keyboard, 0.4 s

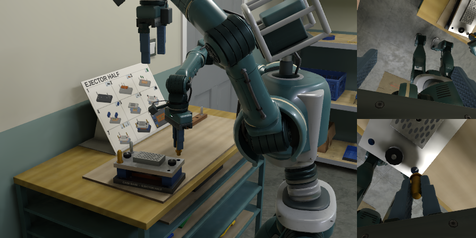R -2 576 1352, 1 100 0, -46 0 89, 14. L -63 218 1094, 0 100 0, 27 0 96, 110. Base. Camera 713, 0 34 94, 100 0 0

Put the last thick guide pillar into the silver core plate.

R> f3 s2 q1 x14
